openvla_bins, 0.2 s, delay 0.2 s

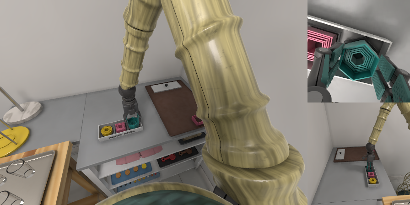R -131 109 752, 1 76 65, 95 -21 24, 64. Base. Head -24 41. Camera 1479, 0 -75 -66

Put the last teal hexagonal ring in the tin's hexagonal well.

128 131 131 128 128 128 135 128 128 128 128 128
